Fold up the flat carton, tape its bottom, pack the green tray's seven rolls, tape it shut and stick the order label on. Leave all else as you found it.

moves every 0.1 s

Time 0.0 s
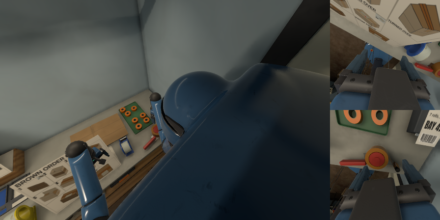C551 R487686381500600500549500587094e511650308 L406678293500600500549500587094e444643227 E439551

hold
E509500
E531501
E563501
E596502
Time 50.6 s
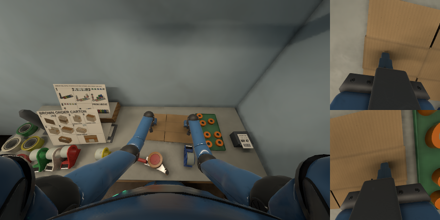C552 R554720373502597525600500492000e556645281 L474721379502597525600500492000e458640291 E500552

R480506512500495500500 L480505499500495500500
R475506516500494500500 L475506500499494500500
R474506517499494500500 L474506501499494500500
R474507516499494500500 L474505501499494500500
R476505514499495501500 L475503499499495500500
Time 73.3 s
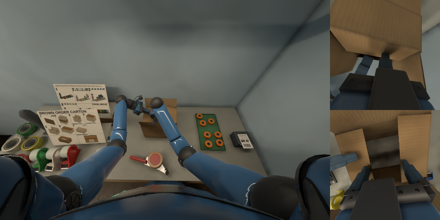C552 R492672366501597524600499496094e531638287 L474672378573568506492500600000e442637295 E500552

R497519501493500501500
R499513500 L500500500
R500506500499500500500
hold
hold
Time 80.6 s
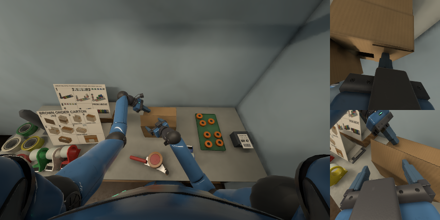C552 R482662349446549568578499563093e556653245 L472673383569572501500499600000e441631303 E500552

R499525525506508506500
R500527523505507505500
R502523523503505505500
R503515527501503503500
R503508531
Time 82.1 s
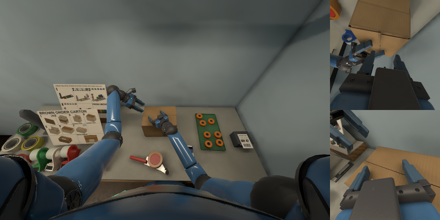C552 R483673374449537578584500555094e550652258 L462659380569572500500500600054e437630303 E500552

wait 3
L499501502
hold
hold
L500501502
hold
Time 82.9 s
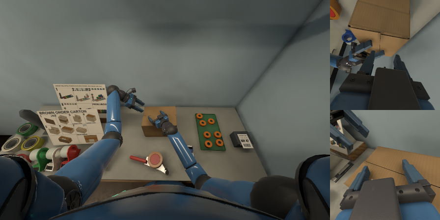C552 R483673374449537578584500555094e550652258 L462659380569572500500500600054e437630303 E500552

L496506493501499501500
L489516476504499503500
L484522464505498504500
L483522460505498504500
L484522460505498505500
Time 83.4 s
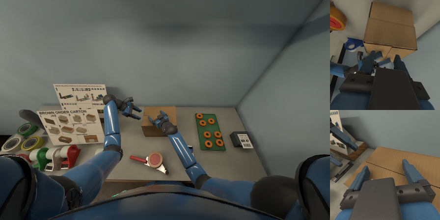C552 R483673374449537578584500555094e550652258 L456667366565576507498493600054e438641287 E500552

L486523460504499506500
L490523459503500507500
L494523458502501507500
L499524458500502506500
L504524458499504505500
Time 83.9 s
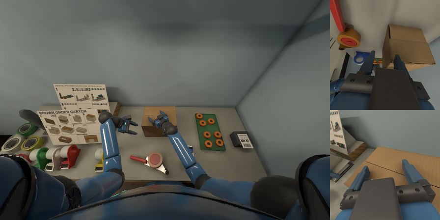C552 R483673374449537578584500555094e550652258 L451679342555582512499486599054e443651262 E500552

L508524458498506504500
L511524458497507504500
L513524458496507503500
L515524458495508502500
L515525460494508502500
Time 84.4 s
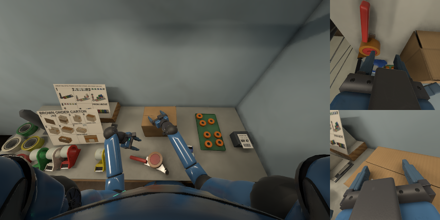C552 R483673374449537578584500555094e550652258 L458692318551586501512492599054e450653242 E500552

L514526462495508501500
L512527467495507501500
L509527473496506501500
L506520483497504500500
L502510494
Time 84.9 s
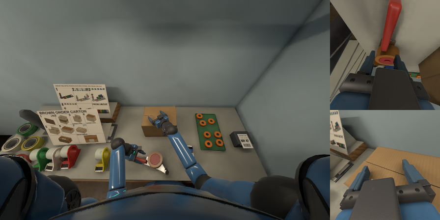C552 R483673374449537578584500555094e550652258 L464705301549587488524500597054e452652231 E500552

hold
L499500502500500500500
hold
L499507502
L498519503
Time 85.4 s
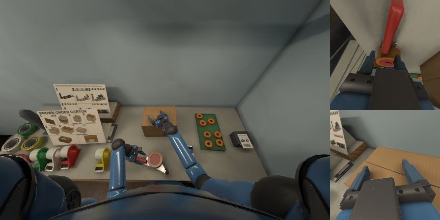C552 R483673374449537578584500555094e550652258 L463708301549587488524500597054e452652231 E500552

L497524503
L497523502
L499520501
L500519501
L500514502
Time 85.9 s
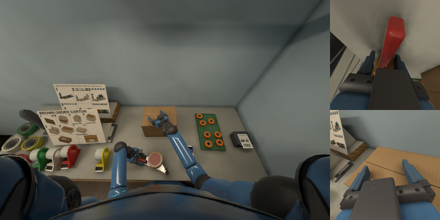C552 R483673374449537578584500555094e550652258 L463720301549586488524500597054e452652233 E500552

L500507502
hold
hold
L499500501500500500460
L499500501500500500460
L500500501500500500460
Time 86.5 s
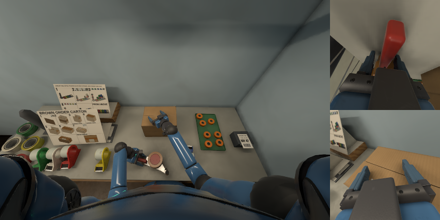C552 R483673374449537578584500555094e550652258 L462721301549587488524500597054e452652233 E500552

hold
hold
L500501502500500500460
L500501502500500500472
hold
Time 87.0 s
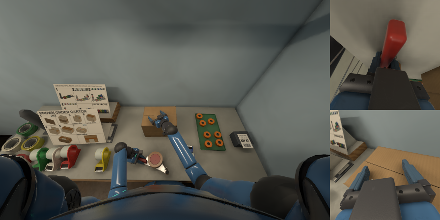C552 R483673374449537578584500555094e550652258 L463721301549587488524500597026e452652233 E500552

L501496506503502501500
L504489514509506503500
L506483519514509503500
L507481519516510502500
L507481517516509501500
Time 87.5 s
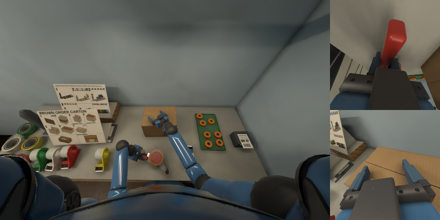C552 R483673374449537578584500555094e550652258 L465714308543590499537484592026e451652230 E500552

L508481515515509501500
L508482514515510500500
L508483513515510499500
L508484512515510498500
L507485511515510498500
